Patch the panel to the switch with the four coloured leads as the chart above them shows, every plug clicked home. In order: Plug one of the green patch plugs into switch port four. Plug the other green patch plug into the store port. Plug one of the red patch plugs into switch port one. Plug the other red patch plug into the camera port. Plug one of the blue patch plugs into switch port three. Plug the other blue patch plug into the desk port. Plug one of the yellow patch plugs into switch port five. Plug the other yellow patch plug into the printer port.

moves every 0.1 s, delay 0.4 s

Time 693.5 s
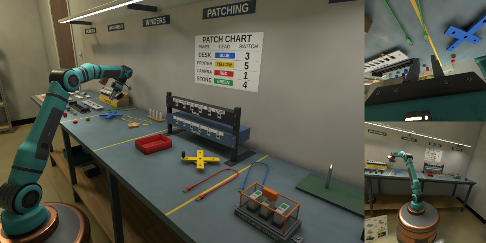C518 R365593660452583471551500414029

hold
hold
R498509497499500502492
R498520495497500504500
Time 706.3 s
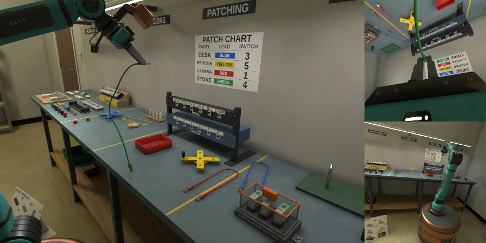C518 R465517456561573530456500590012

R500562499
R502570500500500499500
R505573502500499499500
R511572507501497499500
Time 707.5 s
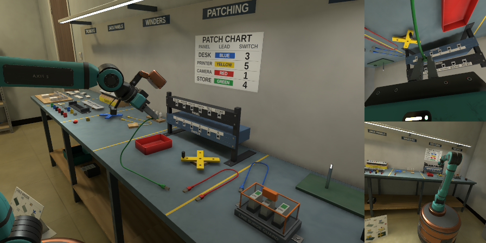C518 R478571465559571539445499584012

R545530529503489497500
R538524527502492498500
R532518524
R527513522
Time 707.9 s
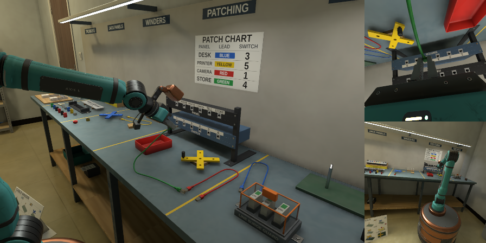C518 R495584475554568550432500573012

R522510519
R514506513
hold
hold
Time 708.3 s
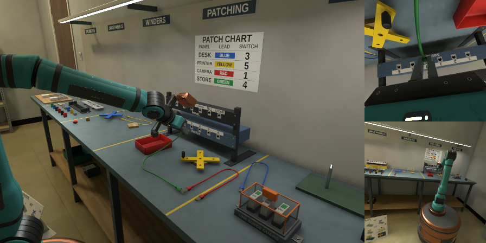C518 R506592484551566555427500568012

hold
hold
hold
hold
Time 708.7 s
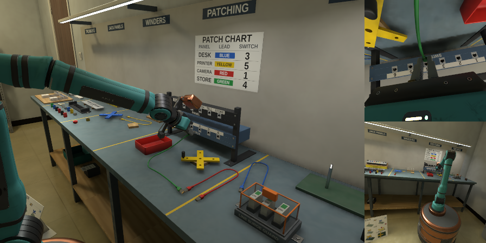C518 R510594487551566555427500568012

hold
hold
hold
R503498503501499499500
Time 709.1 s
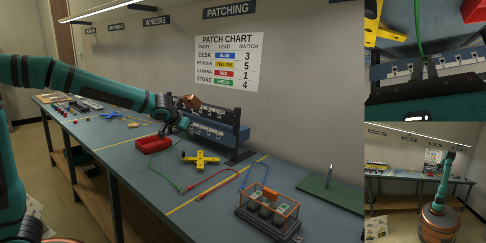C518 R510594487551566555427500568012

R508498507502497498500
R512498510503496497500
R513498511503496497500
R512498510
R509497509
R507498506
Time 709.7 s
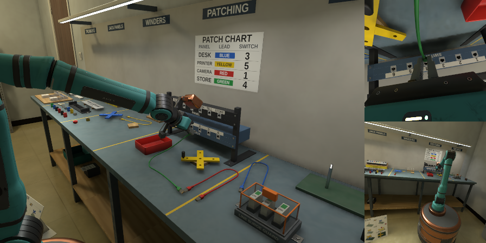C518 R512593489551564557425500567012

R505499505
R503500502
R502500500
R502501499
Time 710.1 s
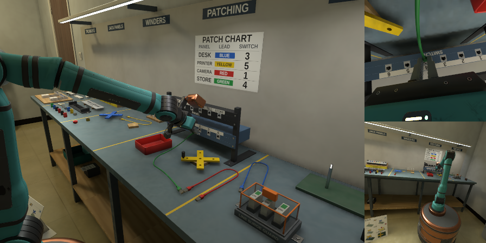C518 R516593492551562559424500565012

R503501499
R503502499
hold
R502501500497505503500
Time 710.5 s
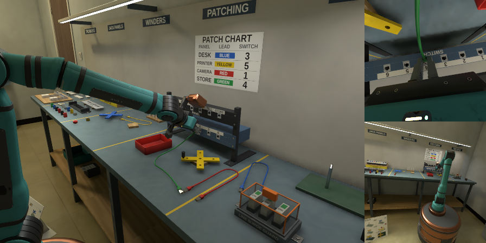C518 R516594492551562560424500565012

R502499502494509506500
R501496504492512508500
R500493505492513507500
R499494503494510505500
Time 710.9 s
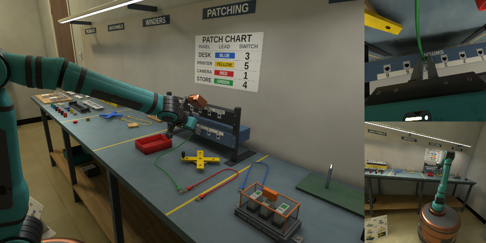C518 R517594492550563560424500565012

hold
hold
hold
R499498500499500501500
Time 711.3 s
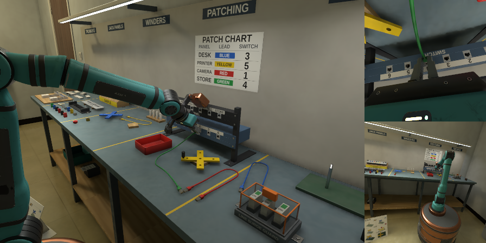C518 R517593493552571548433499574012

hold
hold
hold
R501498501
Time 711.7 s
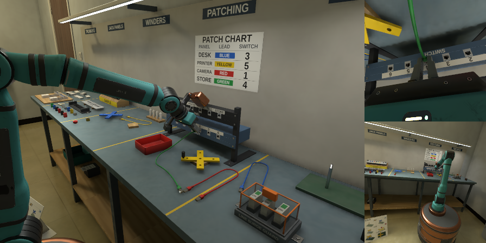C518 R517593493552572546434500575012

R503498503
R504498504
R505499505
R505500505
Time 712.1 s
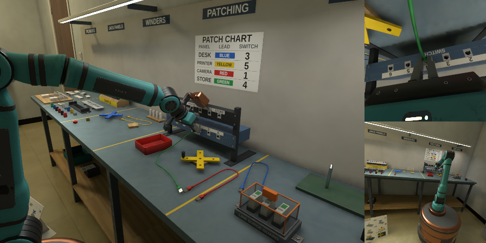C518 R517593493552572545435500576012

R506500505
hold
R505501505
hold
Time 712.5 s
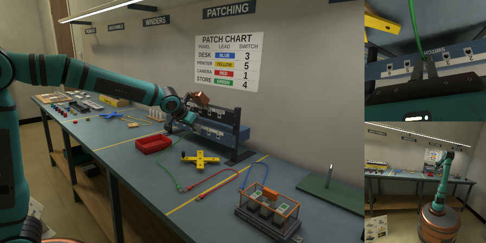C518 R518592494553571546434500575012

hold
hold
hold
hold
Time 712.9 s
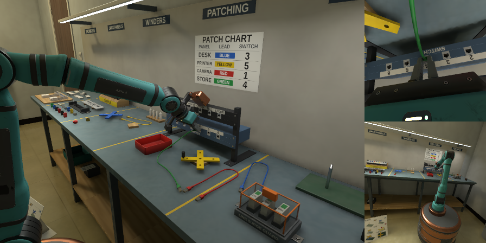C518 R518592495554571546434500575012

R501501501
R499501499497499504510
R499501499497499504507
hold
R497504497499500501500
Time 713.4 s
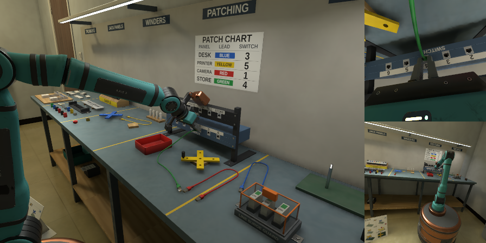C518 R518592495554570547434500576012

R495506495501500499500
R492508493502500497500
R490509491504500496500
R490507490504500495500
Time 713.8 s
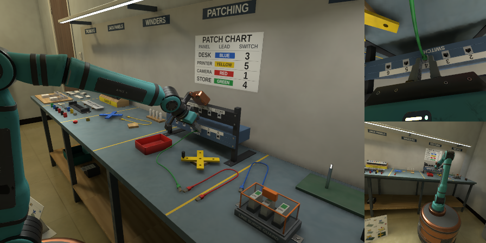C518 R518592495553571547434500575019

R491505491504500496500
R494503493
hold
hold
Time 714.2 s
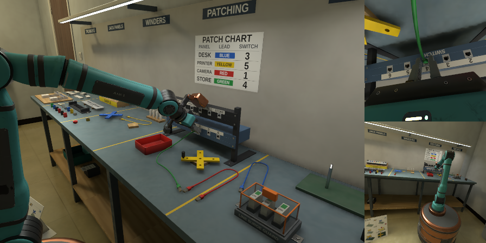C518 R516595493555567549434500575019

R499498499500500499481
R499498499
hold
hold
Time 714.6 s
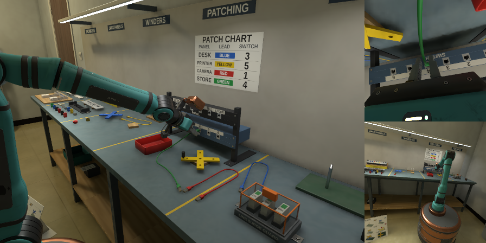C518 R515596491557564551434500575019

hold
R501498501
R503499503
R505499504
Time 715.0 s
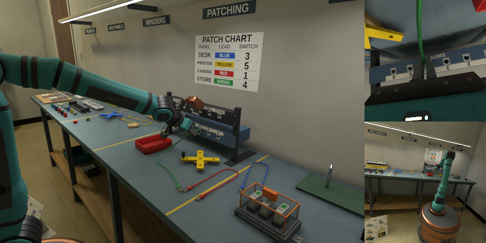C518 R515596491558564550434500575007

R506499506
R507499506
R507500506
R507499506
hold
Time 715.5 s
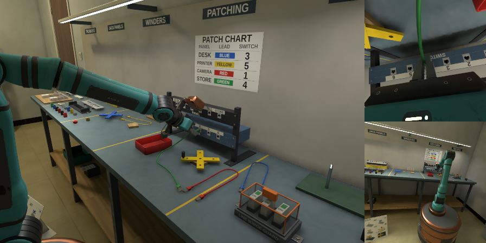C518 R515596492558564550434500575007

hold
R504499503
R501498501
R499498499
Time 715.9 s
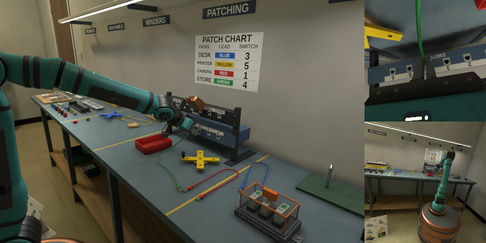C518 R515596492557565550434500575007

R498498498
R498498498
hold
R498497498
hold
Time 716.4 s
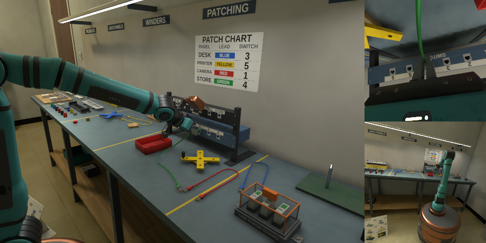C518 R515596492557565550434500575007

hold
R498497498500500500522
hold
R498498498
hold
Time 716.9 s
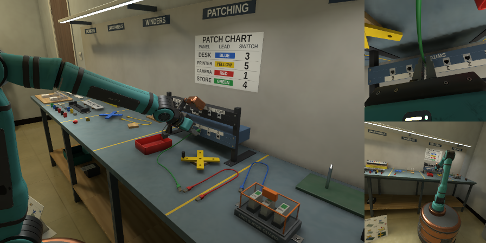C518 R515596492558564550434500575007

R495495496
R489486490
R480473483
R473458477
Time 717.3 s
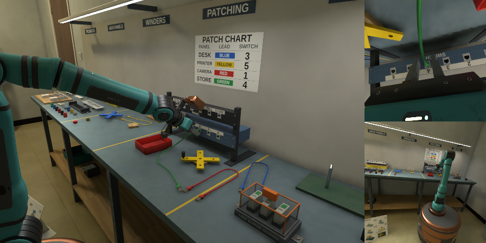C518 R515596491558564550434500575029

R470448472500501500500
R470440469500503500500
R474447468500508501500
R482463468501515502500
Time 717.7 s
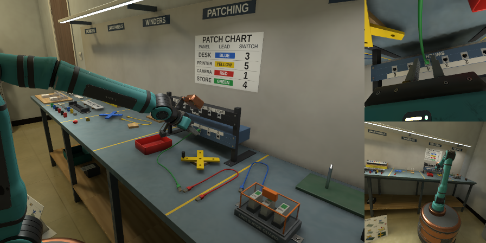C518 R512591489558564550434500575029

R490483468501521502500
R496498469501525502500
R499505470501526502500
R499508471500526502500
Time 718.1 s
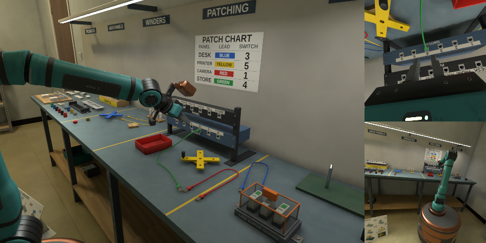C518 R503575479560564548437500578029

R500509471500527502500
R499509470500527502500
R499509470501527502500
R499509470501526502500
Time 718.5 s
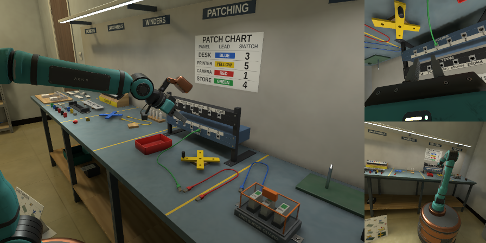C518 R501574470568566532460497591029

R499509470501526503500
R498509470501527503500
R498509471500527503500
R497509471500527502500
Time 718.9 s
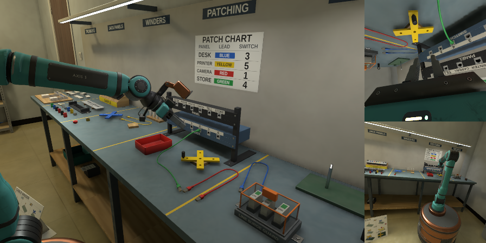C518 R501577461573568512487496599029

R497510471500526502500
R497510471500526502500
R496510471501526503500
R496509472501527503500
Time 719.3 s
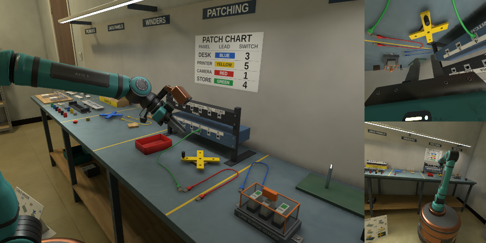C518 R501580452571570492516495599029

R495510472501527503500
R495510472500527503500
R495510472500526503500
R494510472500526503500
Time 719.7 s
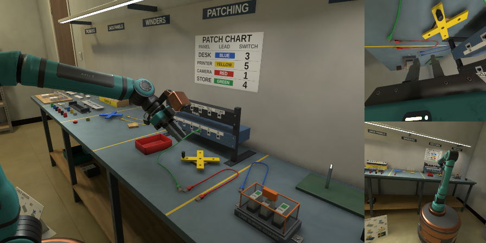C518 R500584443564572473543495590029

R494510472500526503500
R494510472500526503500
R494509473500526503500
R494509475501525503500
